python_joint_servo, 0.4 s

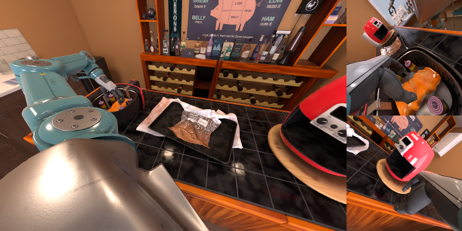R joints 90 77 -84 136 56 -57 51, 433 -250 309, 19 6 -98, 93 29 20, 26, tips 15 18 125, 15 75 125, 6 43 74. L joints 78 107 -92 50 137 -97 -116, 149 690 249, 0 0 -100, -54 84 0, 68, tips 15 -6 124, 21 -89 125, 4 -89 125. Torso joints 428. Base. Head 52 43. Camera 84 65 630, 45 58 -68, 79 -61 0
right.servo_j([1.563, 1.350, -1.463, 2.366, 0.978, -1.001, 0.885])
right.gripper.move(0.026)
right.move_thumb(0.015, 0.018, 0.125)
right.move_index(0.015, 0.075, 0.125)
right.move_middle(0.006, 0.043, 0.074)
left.servo_j([1.369, 1.859, -1.601, 0.871, 2.384, -1.695, -2.023])
left.gripper.move(0.068)
left.move_thumb(0.015, -0.006, 0.124)
left.move_index(0.021, -0.089, 0.125)
left.move_middle(0.004, -0.089, 0.125)
torso.move(0.428)
base.move(0.000, 0.000, 0.000)
head.move(0.912, 0.750)

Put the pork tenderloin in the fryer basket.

right.move_middle(0.006, 0.044, 0.074)
left.servo_j([1.318, 1.900, -1.290, 0.880, 2.260, -1.875, -1.894])
left.gripper.move(0.069)
left.move_thumb(0.015, -0.005, 0.124)
head.move(0.910, 0.750)
